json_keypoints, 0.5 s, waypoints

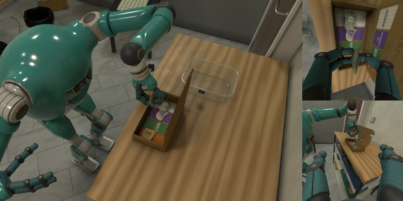R 328 -346 176, 38 92 -7, 90 -34 28, 126, tips 0 -75 146, 12 74 147, -12 74 147. L 499 33 112, 32 3 -95, 94 8 33, 0, tips 0 11 129, 12 -5 130, -12 -3 131. Base. Camera 717 -402 818, -27 51 -82, 88 47 1
{"right": {"points": [282.8, -456.9, 184.3, 262.4, -321.0, 155.2, 393.3, -371.1, 196.5], "thumb": [0.0, -74.9, 145.6], "index": [11.5, 73.6, 146.7], "middle": [-11.5, 73.6, 146.7]}, "left": {"points": [459.9, 29.9, 225.0, 508.2, 34.0, 114.8, 489.4, 32.4, 108.3], "thumb": [0.0, 11.0, 128.8], "index": [11.5, -4.6, 130.4], "middle": [-11.5, -3.5, 130.8]}, "base": [0.0, 0.0, 0.000]}

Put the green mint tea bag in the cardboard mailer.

{"right": {"points": [282.1, -456.2, 183.7, 261.7, -320.2, 154.9, 392.6, -370.3, 196.1]}, "left": {"points": [516.8, 4.6, 161.5, 529.8, 5.7, 41.8, 509.9, 3.9, 41.3], "thumb": [0.0, 5.8, 126.5], "index": [11.5, -0.7, 127.8], "middle": [-11.5, 1.1, 128.0]}, "base": [-0.1, -0.2, 0.000]}
